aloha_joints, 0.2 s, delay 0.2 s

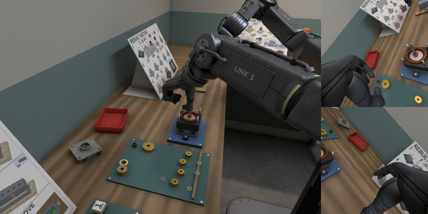R joints 131 47 -115 129 80 -65 75, 454 -117 172, 0 0 -100, 98 18 0, 81, tips 13 -11 103, 20 88 105, 6 90 105, -8 34 56, -18 33 50. L joints 130 65 -115 118 97 -58 20, 480 209 186, 0 0 -100, -84 54 0, 13, tips 14 -21 90, 14 -58 92, 6 -36 62, -8 -34 55, -18 -32 50. Torso joints 641. Base. Camera 397 702 482, 23 -83 -51, -96 -28 2
[2.267, 1.137, -2.007, 2.067, 1.696, -1.004, 0.356, 0.16, 0.014, -0.021, 0.090, 0.014, -0.058, 0.092, 0.006, -0.036, 0.062, -0.008, -0.034, 0.055, -0.018, -0.032, 0.050, 2.289, 0.816, -2.003, 2.247, 1.390, -1.140, 1.301, 1.00, 0.013, -0.011, 0.103, 0.020, 0.088, 0.105, 0.006, 0.090, 0.105, -0.008, 0.034, 0.056, -0.018, 0.033, 0.050, 0.641, 0.000, 0.000, 0.000]

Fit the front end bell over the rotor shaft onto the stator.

[2.276, 1.129, -2.004, 2.080, 1.690, -1.009, 0.378, 0.17, 0.014, -0.021, 0.090, 0.014, -0.058, 0.092, 0.006, -0.037, 0.062, -0.008, -0.034, 0.055, -0.018, -0.032, 0.050, 2.297, 0.839, -2.005, 2.263, 1.388, -1.141, 1.297, 1.00, 0.013, -0.011, 0.103, 0.020, 0.089, 0.104, 0.006, 0.090, 0.105, -0.008, 0.034, 0.056, -0.018, 0.033, 0.049, 0.641, 0.035, 0.065, 0.002]
